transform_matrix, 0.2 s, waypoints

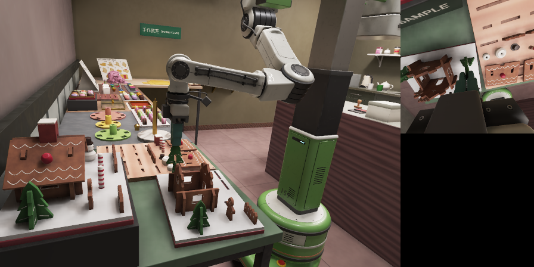R 704 192 137, 0 0 -100, -9 -100 0, 7. Base. Camera 927 888 404, -38 -87 -31, -92 38 7
matrix: 0.996 -0.089 0.003 0.704 -0.089 -0.996 0.000 0.192 0.003 0.000 -1.000 0.137; gripper: 0.007
base: 0.000 0.000 0.000

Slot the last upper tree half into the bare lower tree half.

matrix: 0.996 -0.091 0.003 0.704 -0.091 -0.996 0.001 0.192 0.003 -0.001 -1.000 0.131; gripper: 0.008
